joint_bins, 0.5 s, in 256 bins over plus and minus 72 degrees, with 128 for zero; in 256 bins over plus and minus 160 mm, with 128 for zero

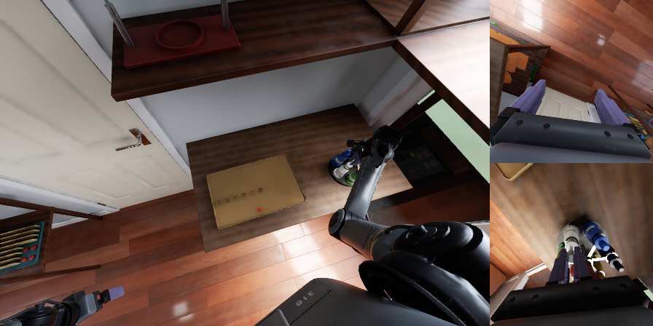R joints 5 10 62 91 5 -103 57, 244 -653 187, 0 0 -100, 83 -55 0, 13. L joints 11 85 -35 119 -71 -16 119, 301 438 252, 0 0 -100, 0 100 0, 94. Torso joints 772. Base. Head -31 66. Camera 211 -31 943, 35 -22 -91, -52 -85 0

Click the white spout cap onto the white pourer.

128 128 128 126 128 130 128 0 128 128 128 128 128 128 128 255 128 128 128 128 128 128
